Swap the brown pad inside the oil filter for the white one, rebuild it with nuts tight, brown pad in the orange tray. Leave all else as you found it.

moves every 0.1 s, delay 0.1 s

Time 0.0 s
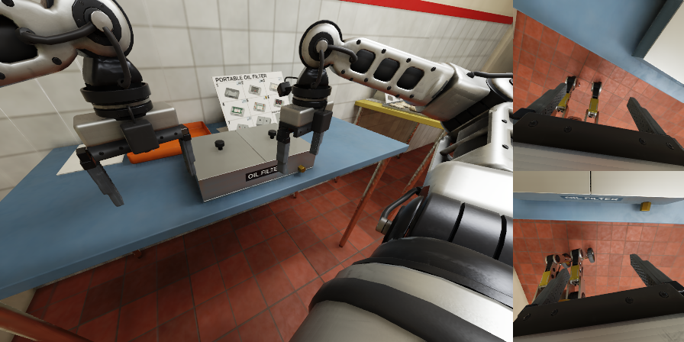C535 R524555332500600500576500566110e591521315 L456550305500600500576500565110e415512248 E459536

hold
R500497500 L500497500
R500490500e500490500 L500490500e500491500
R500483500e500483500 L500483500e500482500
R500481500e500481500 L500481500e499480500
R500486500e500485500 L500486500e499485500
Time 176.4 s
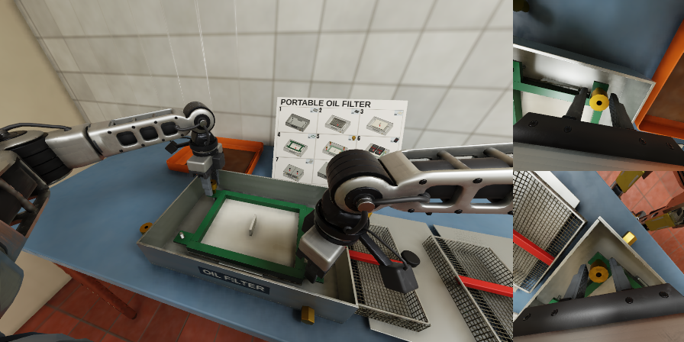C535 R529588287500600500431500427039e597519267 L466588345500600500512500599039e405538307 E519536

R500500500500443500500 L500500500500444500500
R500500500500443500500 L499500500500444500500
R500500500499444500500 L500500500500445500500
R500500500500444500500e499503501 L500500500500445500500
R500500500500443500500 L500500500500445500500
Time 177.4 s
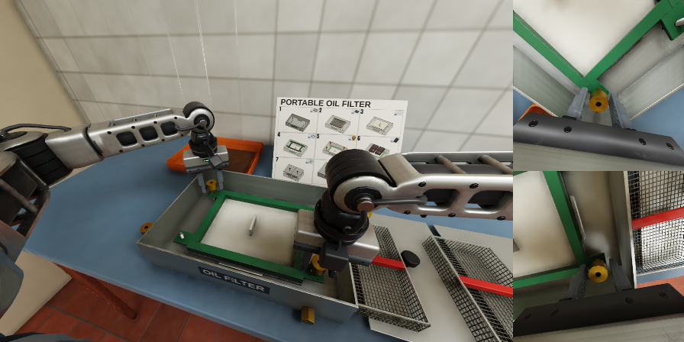C535 R529588287500600500599500484039e598524268 L466588345500600500408500460039e405538306 E519536

R500500500500444500500 L500500500500445500500
R500500500500444500500 L500500500500445500500
R500500500500451500461 L500500500500453500461
R500500500500491500500 L500500500500492500500
R500500501500534499500e499495500 L500500500500533500500e502497500
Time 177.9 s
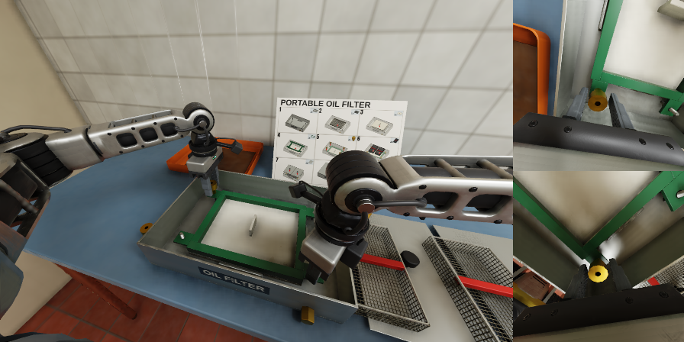C535 R529588287500600500570500571039e598527268 L466588345500600500477500403039e405539306 E519536

R500500501500553499500 L500500500500551500500
R500500501500557500500 L500500501500555500500
R500500501500558500500 L500500500500555500500
R501500501500557500500e500495499 L500501500500555501500
R501500501500557500500 L500501500500555501500
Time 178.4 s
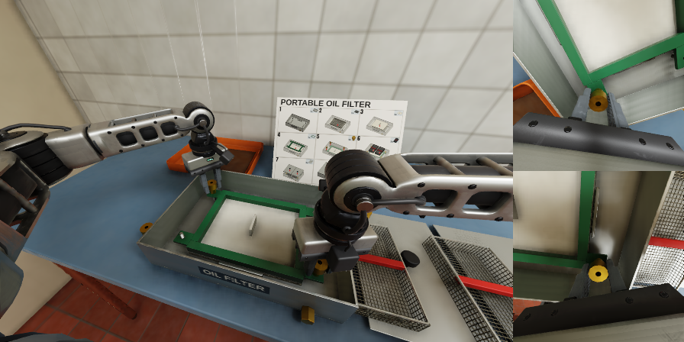C535 R529588287500600499599500510029e598525268 L466588345500600500421500438029e405538307 E519536

R501500501500558500500 L500500500500555500500
R501500501500558499500 L500500500500555500500
R501500501500557499500e500493499 L501500500500555500500e501497499
R501500501500557499500 L501501500500556500500
R502500500500557500500 L501501500500556500500
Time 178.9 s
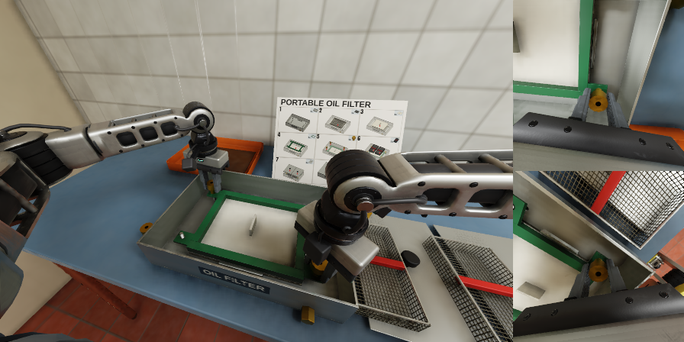C535 R529588287500600500547500412029e598522268 L466588345500600500412500547028e405538307 E519536

R502500500500557500500 L501501500500555500500
R502500500500557499500e500493499 L501501500500555500500
R502500500499557500500 L501500500500555500500
R502500500499557500500 L501500499500555500500
R502500499499557500500e498492499 L502500499500555500500e500497500
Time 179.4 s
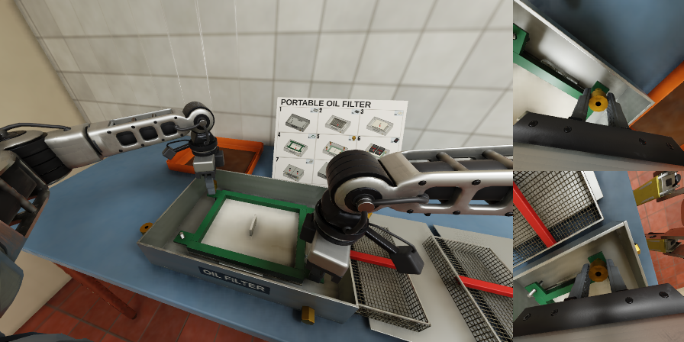C535 R529588287499600500453500412029e598520267 L466588345500600500486500599028e405538307 E519536

R501500499499557500500 L502500499500556500500
R501500499499557500500 L502500499500556500500
R501500499499557500500 L501500499500555500500
R501500499499557500500 L501500498500555500500
R501500499500557500500e498492499 L501501498500556500500
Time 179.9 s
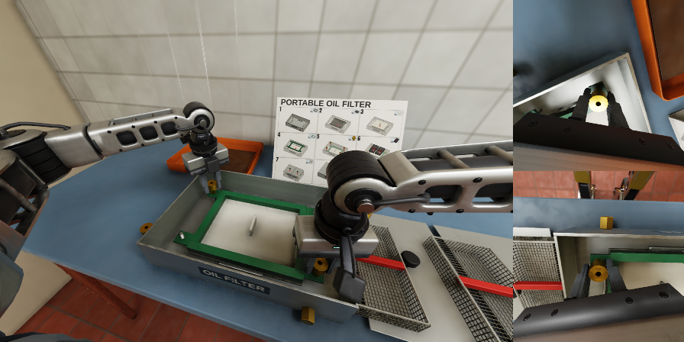C535 R529588287500600501401500511029e597517267 L466588345500600500585500552028e405537306 E519536

R501500499500557500500 L501501498500556500500
R500500499500556500500 L501501498500555500500
R500500499500556500500 L501501498500555500500e500498500
R500500499500553500500 L500501498500552500500
R500500500500533500500 L500501498500532500500
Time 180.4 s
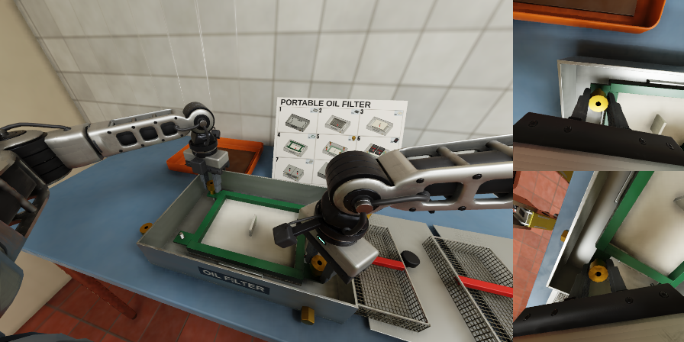C535 R529588287500600500463500593029e595513267 L466588345500600500588500452028e405537306 E519536

R500500500500512500500 L500500498500511501500
hold
hold
R500500500500475500514e502501499 L500500498500476500515
R500500500500451500510 L500500498500453500510
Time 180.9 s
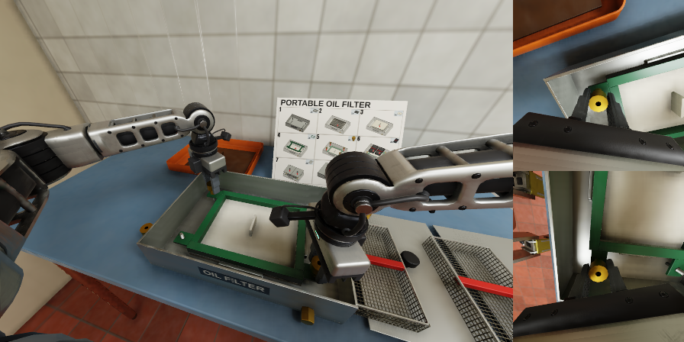C535 R529588287501600500492500600029e595512266 L466588345500600500570500429028e405537306 E519536

R500500500500444500500 L500500498499445500500
R500500500500444500500 L500500500500444500500e501497501
R500500500500443500500 L500501501500445500500
R500500500500443500500e503505500 L500500500500445500500
R500501500500443500500 L500500500500445500500
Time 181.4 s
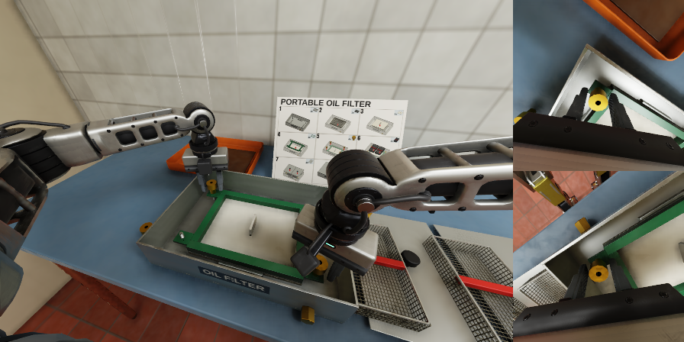C535 R529588287500600501417500556039e596515267 L466588345500600500600500508038e405537306 E519536

R500500500500443500500 L500500500500445500500
R500500500500443500500 L500500500500445500500
R500500500500444500500e500505501 L500500500500445500500
R500500500500444500500 L500500500500445500500
R500500500500443500500 L499500500500444500500
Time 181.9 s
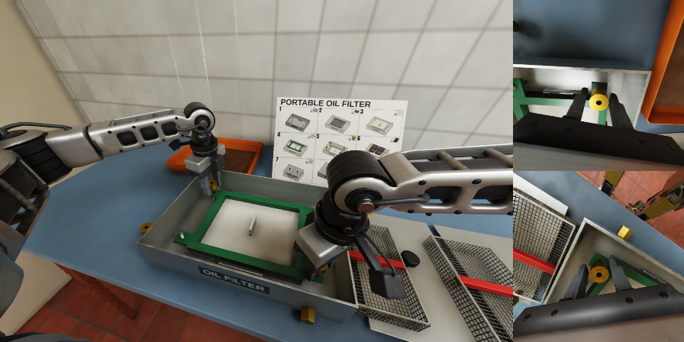C535 R529588287500600500417500444039e597519267 L466588345500600500533500594038e405537307 E519536

R500500500500443500500 L500500500500444500500
R500500500500443500500e500502500 L500500500500445500500e500498499
R500500500500443500500 L500500500500445500500
R500500500500443500500 L500500500500445500500
R500500500500444500500 L500500500500445500500
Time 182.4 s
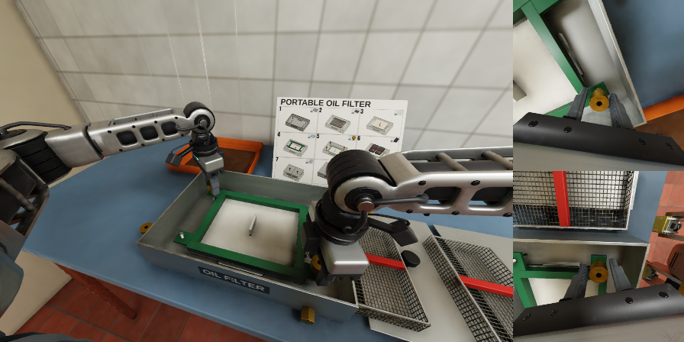C535 R529588287500600500500500400039e598521267 L466588345500600500442500582038e405537307 E519536

R500501500500444500500 L500500500500445500500
R500500500500443500500e499503501 L500500500500445500500
R500500500500443500500 L500500500500445500500
R500500500500443500500 L500500500500445500500
R500500500500443500500 L500500500500445501500e501498501
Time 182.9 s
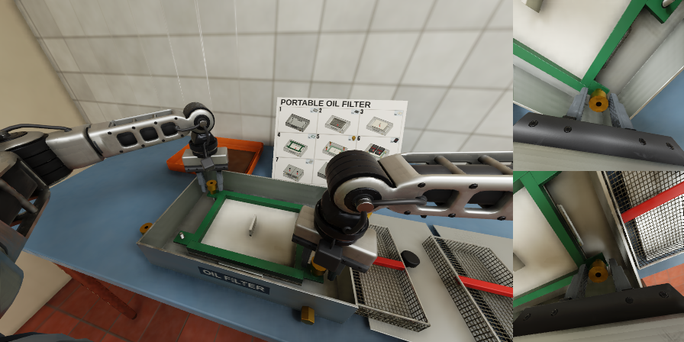C535 R529588287500600500593500463039e598524268 L466588345500600500402500480038e405538306 E519536

R500500500500443500500e500500500 L500500500500445501500
R500500500500444499500 L500500500500445500500
R500500500500444499500 L500500500500445500500
R500500500500451500461 L500500500500453500461
R500500500500491500500 L500500500500491500500
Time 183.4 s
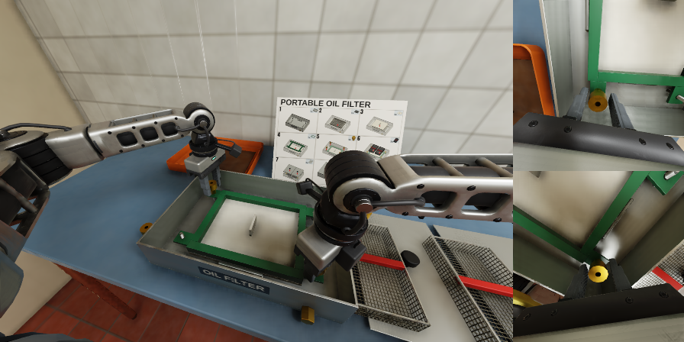C535 R529588287501600500576499565039e598526268 L466588345500600500469500405038e405538307 E519536

R500500500500534500500 L500500500500533500500
R500500500500553500500e499496500 L500500499500552500500
R501500500500557500500 L500500499500556500500
R501500500500557500500 L500500500500556500500
R501500500500557500500e500495499 L500500500500555500500
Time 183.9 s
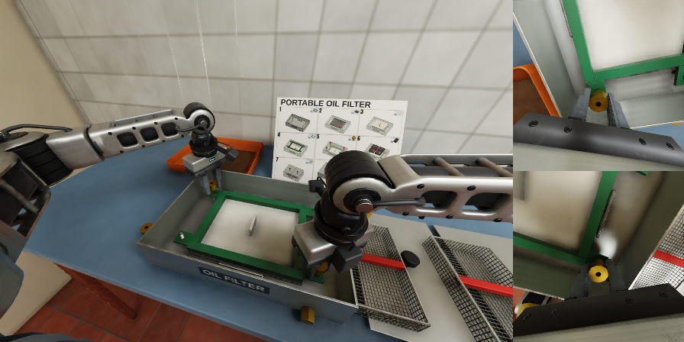C535 R529588287500600500598500521029e598525268 L466588345500600500428500430029e405538306 E519536

R501500500500557500500 L500500500500555500500
R501500500500557500500 L500500500500555500500e501496501
R501500500500557500500 L500500500500555500500
R501500500500557500500 L500500500500555500500
R501500500500557500500e500493499 L501500500500555500500
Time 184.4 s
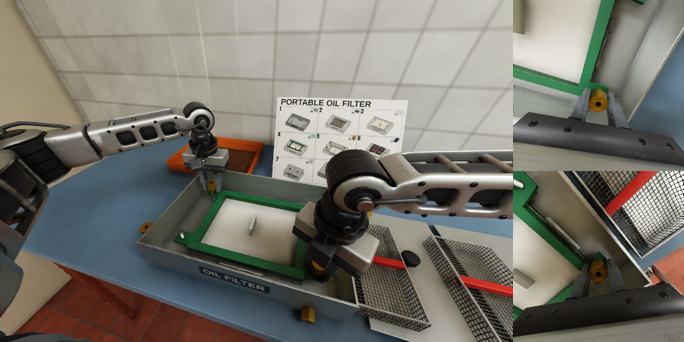C535 R529588287500600500564500423029e598523268 L466588345500600500404500528029e405537307 E519536

R501500500500557500500 L501500500500555500500
R501500500500557500500 L501500500500556500500
R501500500500557500500 L501500500500556500500
R501500500500557500500e499493499 L501500500500555500500
R501500500500557500500 L501500499500555500500
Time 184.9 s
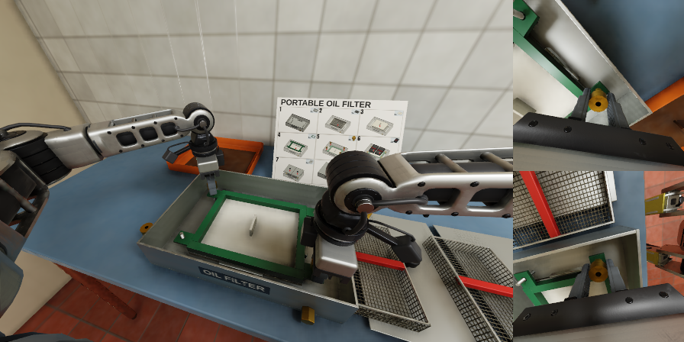C535 R529588287500600500462500407029e598521267 L466588345500600500476500597029e405538306 E519536

R501500500500557500500 L502500499500555500500
R501500500500557500500 L502500499500556500500
R501500500500556500500e498493499 L502500499500556500500e501497499
R501500500500556500500 L501500499500555500500
R501500500500557500500 L501500498500555500500
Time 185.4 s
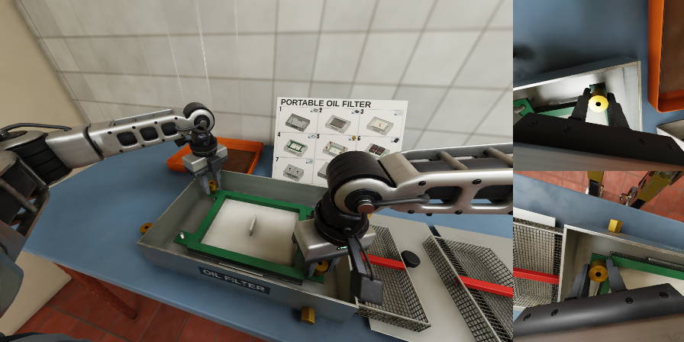C535 R529588287500600501401500489029e597517267 L466588345500600500573500569029e405537306 E519536

R501500500500557500500 L501500498500556500500
R501500500500557500500e498492499 L501500498500556500500
R501500500500557500500 L501500498500555500500
R501500500500557500500 L501500498500555500500
R500500500500553500500 L501500498500552500500
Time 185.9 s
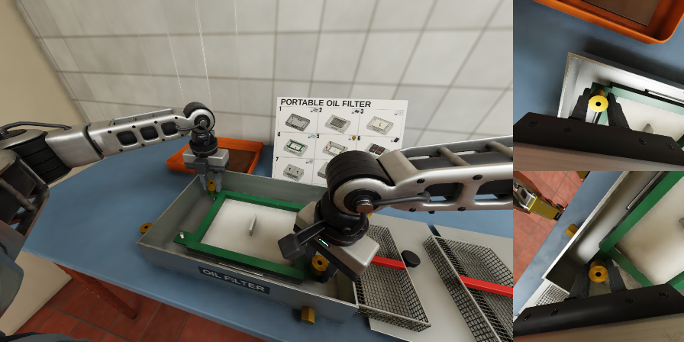C535 R529588287500600501435500576029e596514267 L466588345500600500598500482029e405537307 E519536

R500500500500533500500 L500500498500532500500e500498500
L500500498500511500500
R500500500500502500500
hold
hold
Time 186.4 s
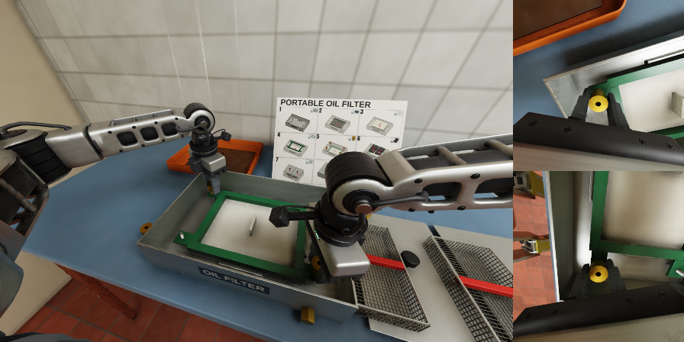C535 R529588287500600500492500600029e595512267 L466588345500600500571500429029e405537307 E519536

R500500500500476500515 L500500498500477500514
R500500500500451500510e502504500 L500500498500453500510
R500500500500443500500 L500500498500445500500
R500500500500444500500 L499500500500444500500
R500500500500444500500 L500500501500444500500e501498501
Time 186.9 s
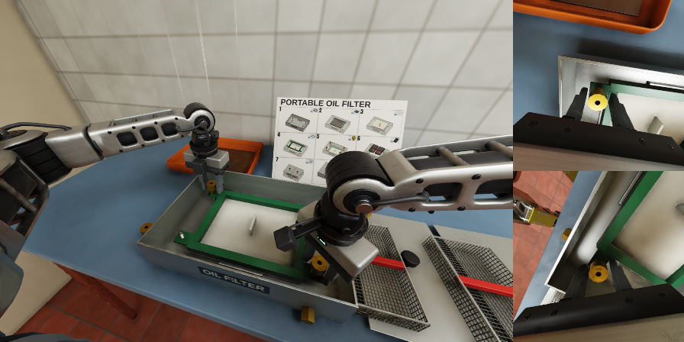C535 R529588287500600501439500579039e596514267 L466588345500600500597500477039e405538307 E519536

R500500500500443500500 L500500501500445500500
R500501499500443500500e503505500 L500500500500445500500
R500500500500443500500 L500500500500445500500
R500500500500443500500 L500500500500445500500
R500500500500443500500 L500500500500445500500
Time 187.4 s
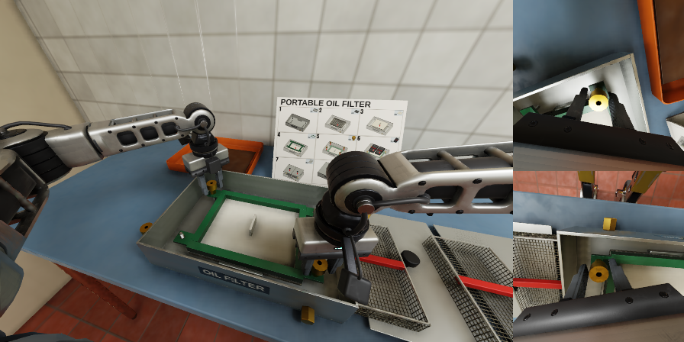C535 R529588287500600500401500483039e597518267 L466588345500600500568500573039e405537307 E519536

R500500500500443500500 L500500500500445500500
R500500500500443500500e499504501 L500500500501445500500
R500500500500444500500 L500500500501445500500
R500500500500444500500 L500500500500445500500e498498499
R500500500500443500500 L500500500500445500500
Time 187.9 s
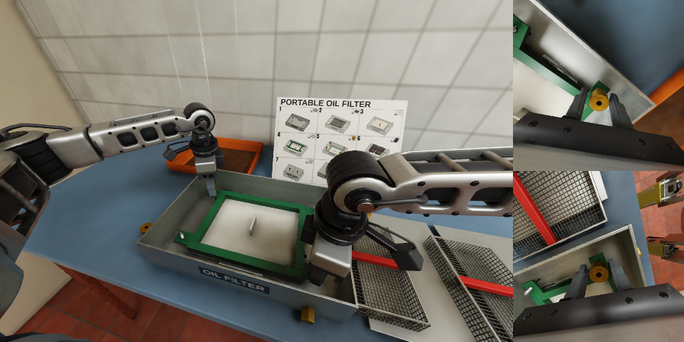C535 R529588287500600500468500405039e598521267 L466588345500600500471500596039e405538307 E519536

R500500500500443500500e499502501 L500500500500445500500
R500500500500443500500 L500500500500445500500
R500500500500443500500 L500500500500445500500
R501501500500444500500 L500500500500445500500
R500500500500444500500 L500500500500445500500
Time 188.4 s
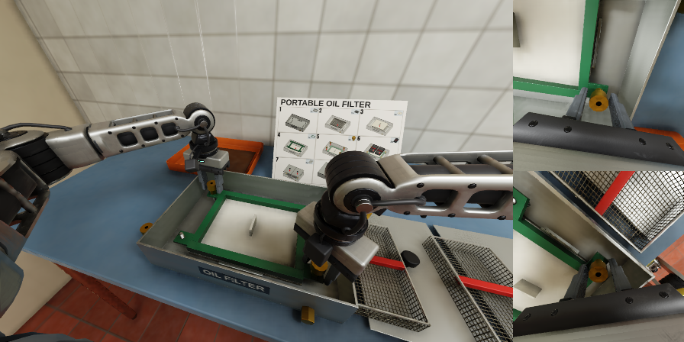C535 R529588287500600500561500421039e598523268 L466588345500600500405500532039e405538307 E519536

R500500500500443500500e498502501 L500500500500445500500
R500500500500443500500 L500500500500444500500
R500500500500443500500 L500500500500444500500e500499500
R500500500500443500500 L500500500500445500500
R500500500500443500500 L500500500500445500500
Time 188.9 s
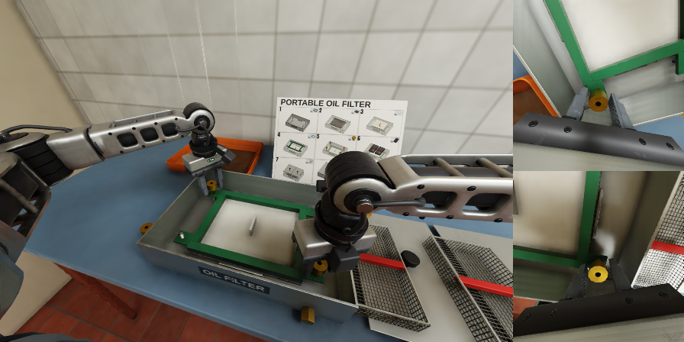C535 R529588287500600500596500527039e598525268 L466588345500600500433500426039e405538307 E519536

R500500500500451500461 L500501500500453500461
R500500500500492500500 L500500500500493500500
R501500500500536499500e499495500 L500500500500534500500e500497500
R501500500500555499500 L500500499500553500500
R501500500500559500500 L500500499500557500500
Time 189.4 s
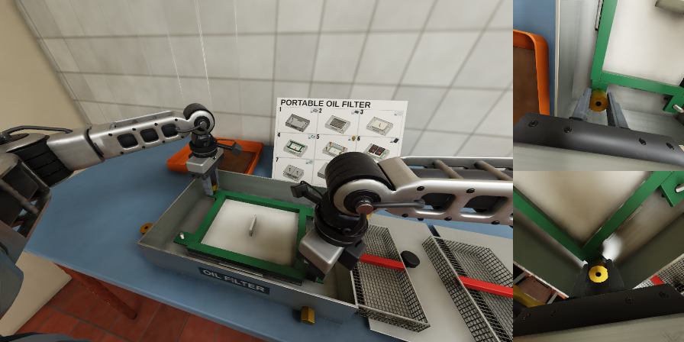C535 R529588287500600500581500559027e598526268 L466588345500600500462500407027e405538306 E519536

R501500500500559500500 L500500499500557500500
R501500500500559500500e500494499 L500500499500557500500
R501500500500559500500 L500500499500557500500
R501500500500559500500 L500500499500557500500
R501500500500558500500 L501500499500557500500e500498500
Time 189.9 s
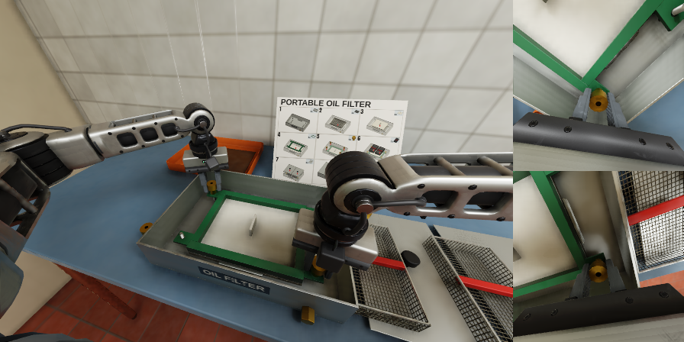C535 R529588287500600500588500453027e598524268 L466588345500600500401500490027e405538306 E519536

R501500500500558500500 L501500499500557500500
R501500500500559500500e499494499 L501500499500557500500
R501500500499559500500 L501500499500557500500e501498501
R501500500499559500500 L501500499500557500500
R501500500500559500500 L501500499500557500500
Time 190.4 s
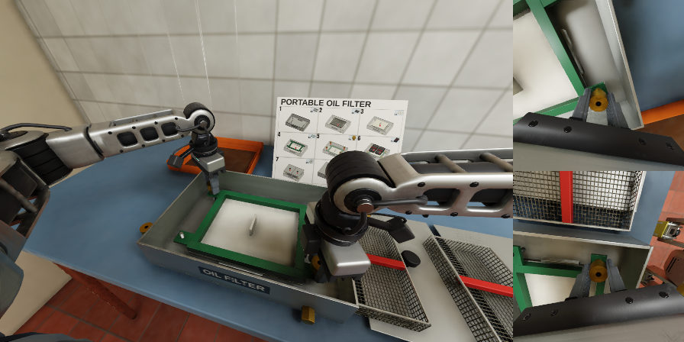C535 R529588287500600500497500400027e598521267 L466588345500600500444500583027e405537307 E519536

R501500500500559500500 L501500499500558500500
R501500500500558500500e500493499 L501500499500558500500
R501500500500558500500 L501500499500557500500
R501500500500559500500 L501500499500557500500
R501500500500560500500 L501500499500557500500
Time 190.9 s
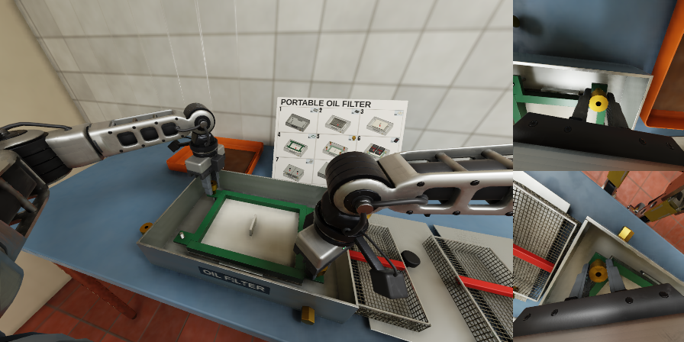C535 R529588287500600500409500458027e597519267 L466588345500600500547500588027e405537307 E519536

R501500500500561500500e498492499 L501500499500557500500
R500500500500561501500 L501500499500557500500
R501500500500561501500 L501500499500558500500e500498500
R501500500500560500500 L501500499500558500500
R500500499500556500500 L501500499500555500500
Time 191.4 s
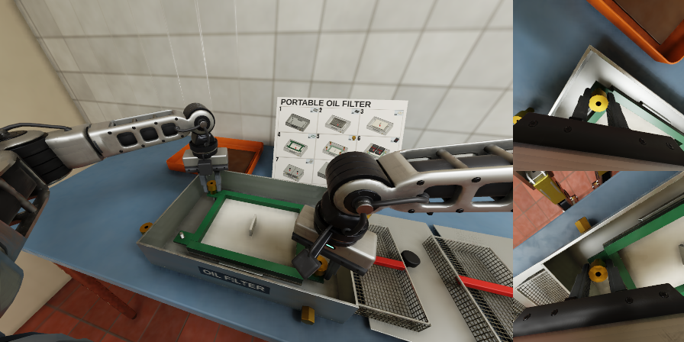C535 R529588287500600501422500563029e596515267 L466589345500600500600500501027e405538306 E519536

R499500499500536501500 L501500500500536500500
L501500500500514500500
hold
R501500500500501500500
hold
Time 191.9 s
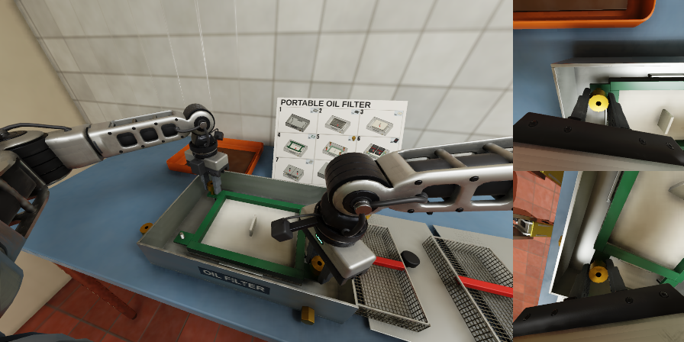C535 R529589287500600500465500594028e596514267 L466589345500600500588500452029e405538306 E519536

hold
R501500500500514500500 L501500500500516500500
R501500500500526500500 L501500500500528500500
R500500500500519500500e498494499 L501500500500520500500
R500500500500509500500 L501499499500508500500
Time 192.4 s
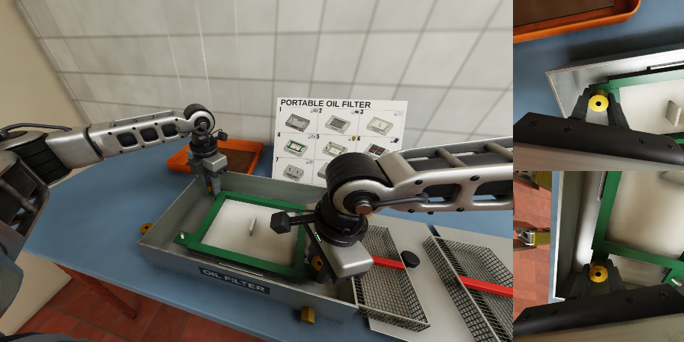C535 R529589287500600500483500599028e596514267 L466589345500600500576500435029e405538306 E519536

hold
hold
R500500500500502500518 L501499499500500500517
hold
hold
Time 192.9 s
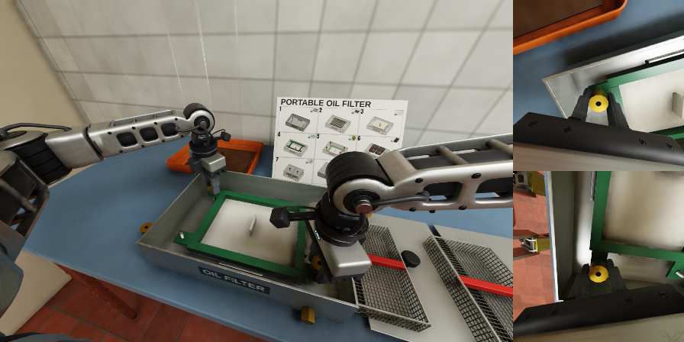C535 R529588287500600500490500599043e595512266 L466588345500600500571500430030e405538306 E519536

hold
R500498500 L499498501
R500485500 L499486500e500491501
R501472501500497500500 L499472499500496500500
R507469506500480500500 L494468495500481500500
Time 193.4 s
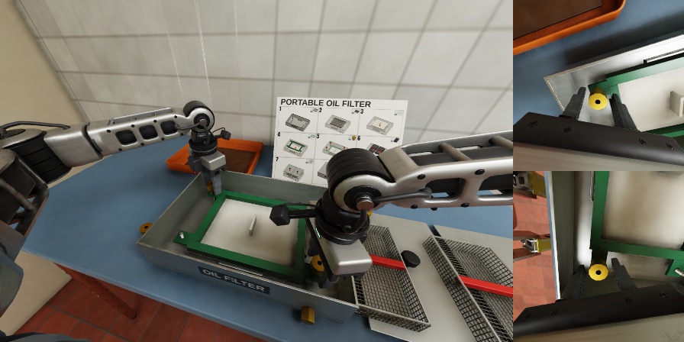C535 R529585287500600500491500600046e595511266 L466586345500600500571500429046e405536306 E519536

R514473512500462500500 L488473490500465500500
R524484521500454500500 L480485483500459500500
R532495528500453500500 L474495477500459500500
R536500531500453500500 L471500474499460500500
R537501531500452500500e512513494 L471500473499461500500
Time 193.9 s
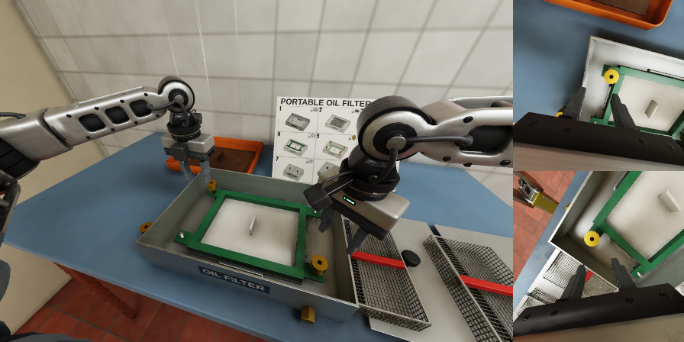C535 R539574296500600500432500574046e602512261 L458574338500600501598500481046e397532300 E519536

R537501532500452499500e509509495 L470500473500460500500
R537500532501452499500e506509497 L470500474500460500500
R537500531500452500500e504510499 L471500474499461500500
R537500532500452500500e501507501 L471500474499461500500
R536501532501452499500e498509505 L470500474499460500500
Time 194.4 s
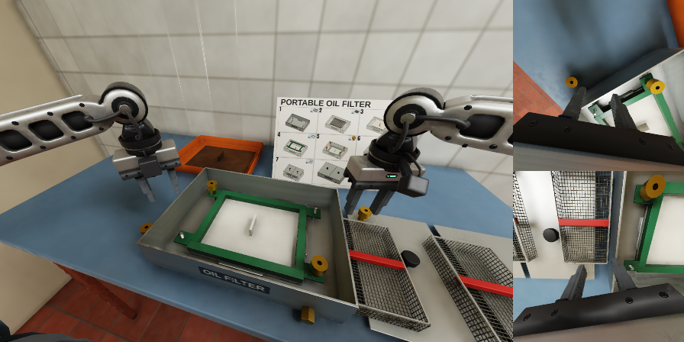C535 R560574313500600499400500492046e607519258 L442575323500600500584500554046e383533282 E519536

R533500529501456499500e497507505 L472500475499463500500
R521500518500472500500 L484500485500477500500
L495500495
hold
R499500500501500499500
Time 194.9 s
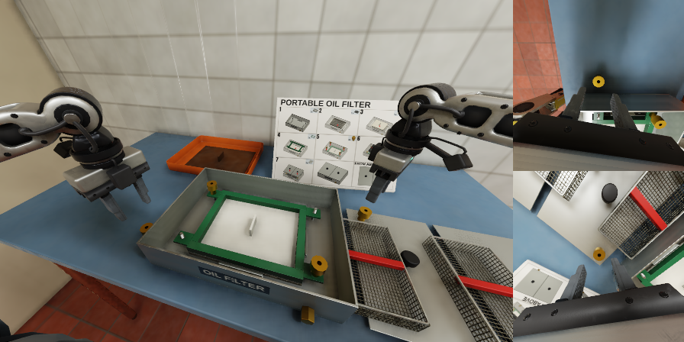C535 R573575325500600499423499437046e605522261 L431575313500600500547499588046e376534267 E519536

hold
hold
R500513500500507500500 L500516501499494501500
R499525500500514501500 L500532501499488501500
R499530500500515501500 L500536500500487500500
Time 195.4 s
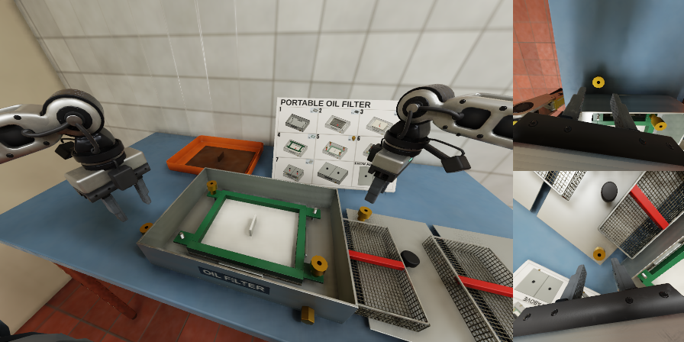C535 R573577325501600500420501440046e606522261 L431577314500600500544501590046e376534268 E519536

R500529499500513500500 L500534500501488500500
R500530499500508500500 L500532500500493500500
R500528500 L500529500
R500517500 L500517500
R499505500 L500505500501500500500
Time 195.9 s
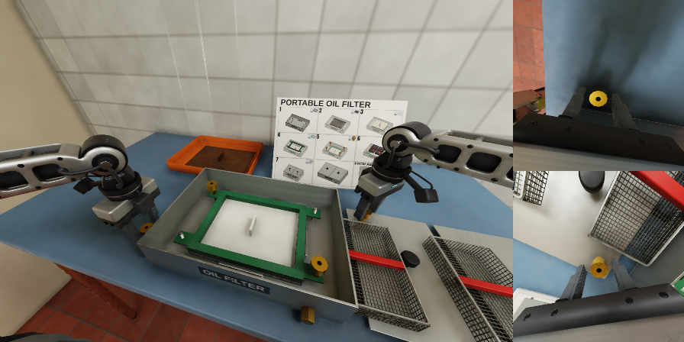C535 R573593325500600500410500456046e606530261 L430596314499600499529501596046e376534267 E519536

hold
R500500500500500500460 L500499500500500500460
R500500500500500500460 L500499500500500500460
R500500500500500500460 L500500500500500500471
R500500500500500500490
